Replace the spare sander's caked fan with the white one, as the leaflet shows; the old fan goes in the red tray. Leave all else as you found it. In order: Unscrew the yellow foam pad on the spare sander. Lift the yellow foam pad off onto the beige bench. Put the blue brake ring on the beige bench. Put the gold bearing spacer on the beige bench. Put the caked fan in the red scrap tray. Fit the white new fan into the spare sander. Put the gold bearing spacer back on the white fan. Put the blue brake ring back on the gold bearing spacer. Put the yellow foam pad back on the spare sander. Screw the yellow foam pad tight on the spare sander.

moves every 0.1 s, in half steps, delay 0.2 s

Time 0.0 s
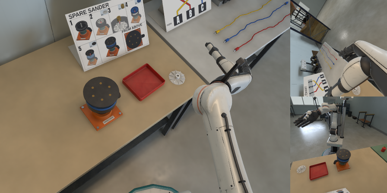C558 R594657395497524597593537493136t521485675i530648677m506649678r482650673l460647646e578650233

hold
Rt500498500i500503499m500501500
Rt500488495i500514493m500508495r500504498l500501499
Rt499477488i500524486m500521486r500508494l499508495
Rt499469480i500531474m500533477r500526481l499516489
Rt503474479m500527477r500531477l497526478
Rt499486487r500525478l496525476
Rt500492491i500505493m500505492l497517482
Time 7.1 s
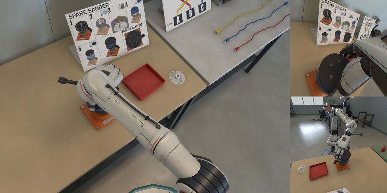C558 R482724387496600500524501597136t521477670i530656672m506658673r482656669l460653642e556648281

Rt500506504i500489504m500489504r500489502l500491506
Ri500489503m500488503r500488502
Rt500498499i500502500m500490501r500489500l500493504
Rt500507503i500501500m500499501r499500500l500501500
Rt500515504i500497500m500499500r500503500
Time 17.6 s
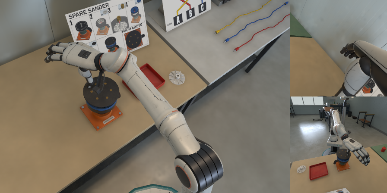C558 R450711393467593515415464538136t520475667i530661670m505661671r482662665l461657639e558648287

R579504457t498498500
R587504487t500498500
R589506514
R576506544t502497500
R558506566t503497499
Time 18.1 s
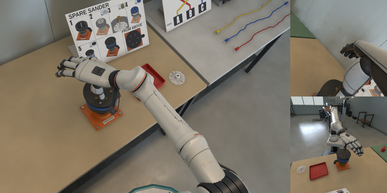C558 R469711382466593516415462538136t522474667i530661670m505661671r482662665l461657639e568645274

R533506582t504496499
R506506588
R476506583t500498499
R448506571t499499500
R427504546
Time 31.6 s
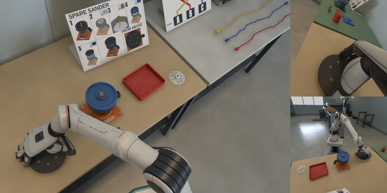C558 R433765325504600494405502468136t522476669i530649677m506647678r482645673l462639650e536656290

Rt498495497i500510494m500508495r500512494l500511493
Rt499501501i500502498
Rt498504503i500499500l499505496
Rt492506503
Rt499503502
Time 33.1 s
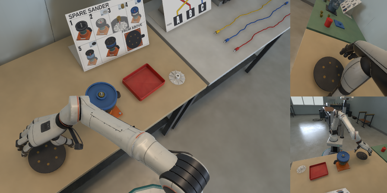C558 R440745333493600495402493480136t521478671i530656672m506657672r482656669l460654642e550650284

R551424545501522518500t500506502i500497502m500497502
R552426547503524517500t500509503i500495502m500496501
R557428553502524515500
R558438554501524513500t500494499i500502500m500501501
R562450561501524511500t500494499i500504499m500502500
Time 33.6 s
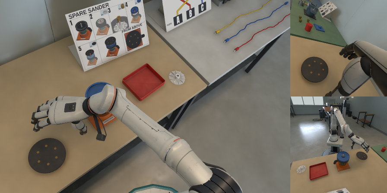C558 R453725346475597500403475502136t521486673i530651674m506654674r482656669l460653642e565645274

R567460565502524508500t501500500i500500501m500499500
R569472569501524506500t500497499i500501500m500499500
R569482569502524503500m500500501
R570492571501524502500i500501500
R570500571502524499500m500501500
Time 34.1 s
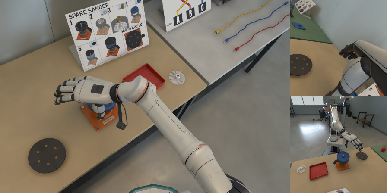C558 R470715364467594507409466523136t521480672i530655674m506655675r482656669l460653642e571644268

R566504568501522497500
R561502562501520497500
R546502548501514497500
R532502532501510497500
R516502516
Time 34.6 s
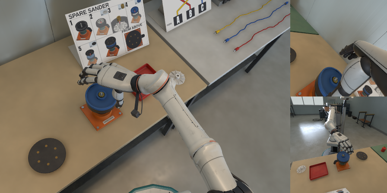C558 R486715382469594513415466540136t521478672i530655674m506655675r482656669l460653642e571644270

hold
hold
hold
R498504501497500495500
R493512504494500490500
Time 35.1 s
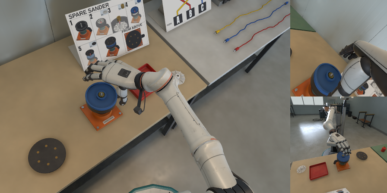C558 R488715384470594514415467542136t521478672i530655674m506655675r482656669l460653642e571644270

R486520508488500484500
R482526508485498478500
R480530509484498477500
R483530510484500477500
R488528507488500484500
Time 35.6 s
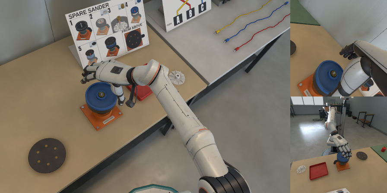C558 R485722385486599503411486544136t521478672i530655674m506656675r482656669l460653642e566646280

R491528505492500491500t500502502i500497502m500497502r500498502l500497502
R498528501497500495500t500501500m500499500r500496502
R502522499t500506502i500494502m500497501
R502512496t500502500i500498500m500499500
Rt500505502i500497501m500498501
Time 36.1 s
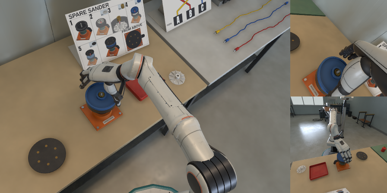C558 R483730386496600495410499544136t521481673i530651676m506654675r482653671l460650644e562648287

Rt500508502i500497501m500497500
R502498499t500498500i500500501m500499501r500499501l500498502
Rt500497500i500496502m500494502r500493502l500494504
Rt500494499i500492501m500491502r500489501l500490506
Ri500490501m500489501r500489501l500491505
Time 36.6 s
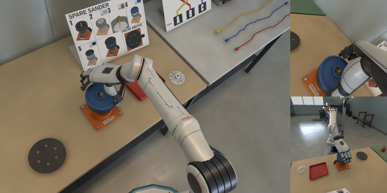C558 R483731386496600496410498544136t521483674i530648677m506650677r482651672l460648646e562648287

Ri500490500m500489500r500489500l500491504
Rt501504501i500501500m500500501r500495500l500498501
Rt500509503i500500501m500501500r500497500l500499500
Rt500513504i500497501m500501500
Rt500518505i500489501m500493500r500495500l501496502
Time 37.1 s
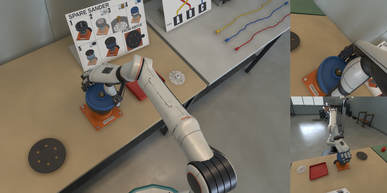C558 R483731386496600496410498544135t522484675i529640678m506641678r482636673l460637651e562648287

hold
Rm500493500
hold
Rr500498500
R502498499
R502486499
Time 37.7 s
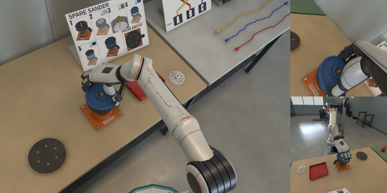C558 R483730386496600496410499544132t521486676i530638678m506639678r482632672l461633653e562648287

R502472499
R502460499
R503458498
R502460499
R499460498
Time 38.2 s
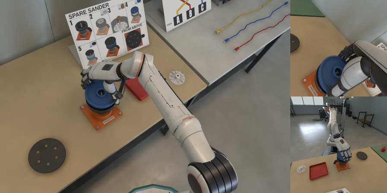C558 R483724386496600496410498544132t522486676i530638678m506639678r482632672l461633653e562648286

R483468494500498500500
R462476489500496500500
R435486486500494500500
R415492484500492500500
R404496481500490500500
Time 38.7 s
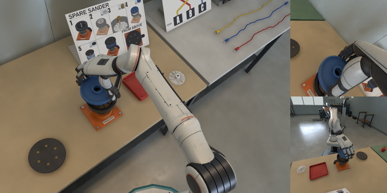C558 R475716385496600496409498542132t522486676i530638678m506639678r482632672l461633653e560648288

R399500479501490502500
R401508480501490502500
R406516480501490502500
R410532480502490503500
R417548483500490504500
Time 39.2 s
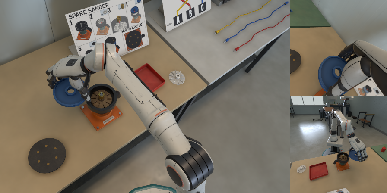C558 R448719380498600495406500533132t522486676i530638678m506639678r482632672l461633653e547654296

R429564485499490503500
R438576487501490502500
R447586488502490503500
R457586492502492503500
R461588492499492503500t499515503
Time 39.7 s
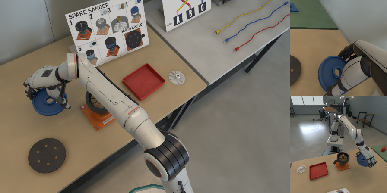C558 R428737376499600495403500524132t522486676i530638678m506639678r482632672l461633653e535662303

R466578492499492503500
R474560494502494503500
R485538497
R495518498501498502500
hold
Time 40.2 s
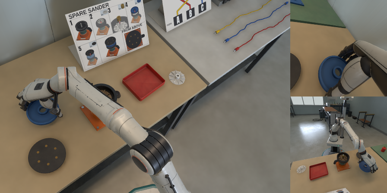C558 R420756374498600495402499518131t521486675i530638678m506639678r482632672l461633653e528670307

hold
R504496500501502502500
hold
Rt501515504i499490501
R502498499
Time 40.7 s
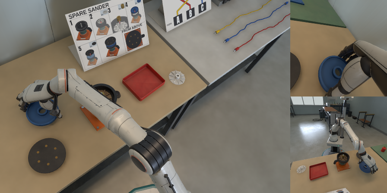C558 R419756374498600495402499518131t521486675i530638678m506639678r482632672l461633653e528670307

R502510499502500499500
R501522497
R502530495502500496500
R502530496
R502524496t499515503i500491501
